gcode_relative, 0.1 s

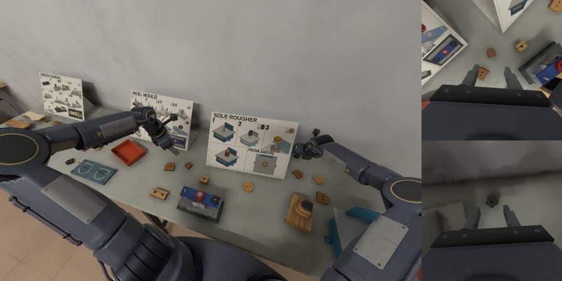R 714 -283 61, 50 -2 -87, -3 -100 0, 52. L 456 335 178, 24 -25 -94, -72 -70 0, 58. Base. Camera 50 25 711, 67 21 -71, 30 -95 0

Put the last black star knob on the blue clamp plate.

T1 G91 G1 X6.4 Y-0.2 Z-9.7 A0.0 B0.2 C-0.2 S52.3
